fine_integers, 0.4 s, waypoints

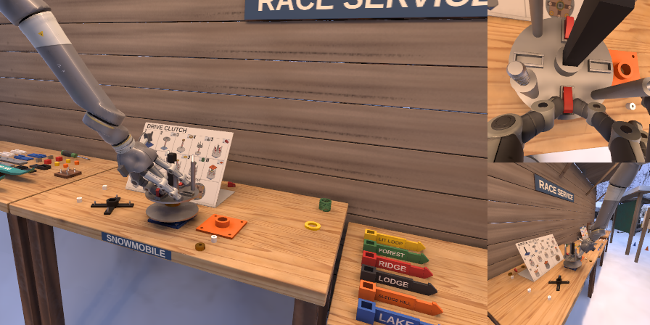R 542 423 131, 44 32 -84, 80 -56 21, 7, tips 0 -18 175, 30 94 176, 0 12 178, -30 95 176. Base. Camera 639 -557 496, 17 95 -27, 99 -16 5
54185,42264,13138,-25780,-14421,-8644,660,0,-1751,17518,3034,9409,17594,0,1240,17762,-3034,9475,17569,0,0,0

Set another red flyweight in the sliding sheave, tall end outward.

54264,41809,12694,-25532,-14182,-7404,0,0,-954,17204,3034,9413,17590,0,-179,17172,-3034,9480,17563,-2,0,0
